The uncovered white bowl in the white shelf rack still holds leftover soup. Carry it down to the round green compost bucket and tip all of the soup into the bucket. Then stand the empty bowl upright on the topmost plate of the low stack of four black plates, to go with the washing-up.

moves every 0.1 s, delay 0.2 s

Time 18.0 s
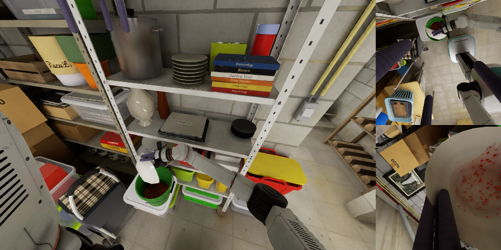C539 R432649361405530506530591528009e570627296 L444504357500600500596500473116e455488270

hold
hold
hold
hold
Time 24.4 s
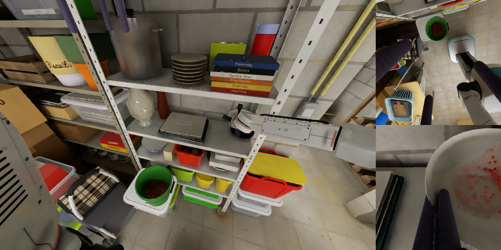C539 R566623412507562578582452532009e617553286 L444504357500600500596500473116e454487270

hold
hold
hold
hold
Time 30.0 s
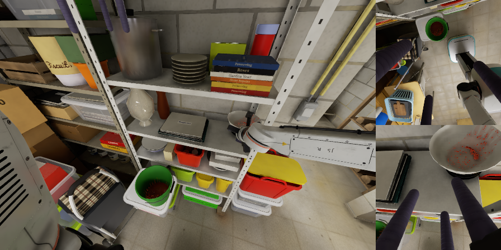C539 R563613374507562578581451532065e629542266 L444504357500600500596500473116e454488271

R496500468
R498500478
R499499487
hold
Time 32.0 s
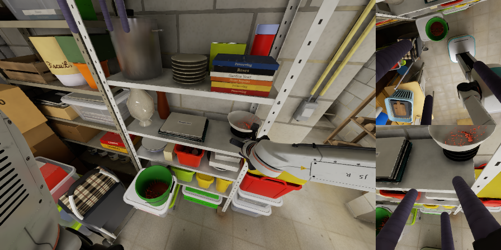C539 R561613356507563577581451533069e634541257 L444504357500600500596500473116e454488271

hold
hold
hold
hold
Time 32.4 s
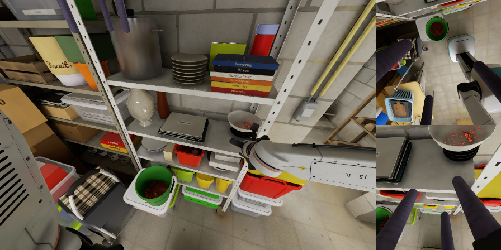C539 R561613356507563577581451533069e634541257 L444504357500600500596500473116e454488271

hold
hold
hold
hold
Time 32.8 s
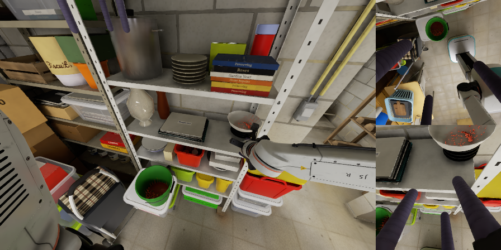C539 R561613356507563577581451532069e634541257 L444504357500600500596500473116e454488271

hold
hold
hold
hold
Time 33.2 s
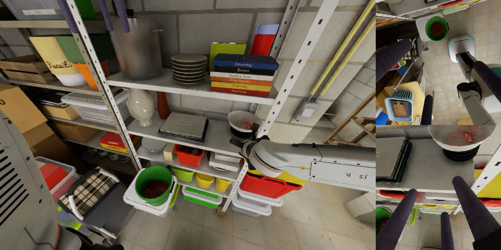C539 R561613356507563577581451532069e634541257 L444504357500600500596500473116e454488271

hold
hold
hold
hold
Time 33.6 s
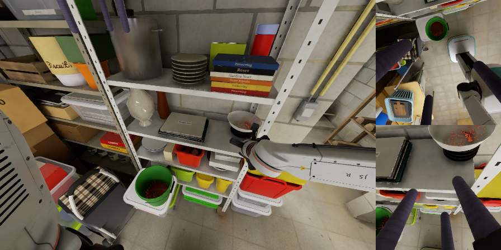C539 R561613356507563577581451532069e634541257 L444504357500600500596500473116e454488271

done
